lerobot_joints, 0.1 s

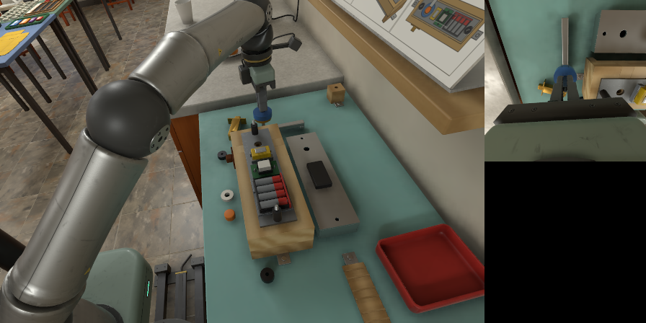R joints -24 44 40 59 -27 85 52, 500 431 102, 0 0 -100, 9 -100 0, 7. Torso joints 409. Camera 423 -173 524, 0 70 -71, 98 -13 -13
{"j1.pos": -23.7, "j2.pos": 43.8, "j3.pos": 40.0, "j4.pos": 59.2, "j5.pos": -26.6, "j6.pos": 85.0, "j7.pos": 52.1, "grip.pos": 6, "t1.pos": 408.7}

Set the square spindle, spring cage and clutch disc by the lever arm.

{"j1.pos": -23.5, "j2.pos": 44.0, "j3.pos": 39.9, "j4.pos": 59.8, "j5.pos": -26.5, "j6.pos": 84.4, "j7.pos": 52.0, "grip.pos": 0, "t1.pos": 408.7}
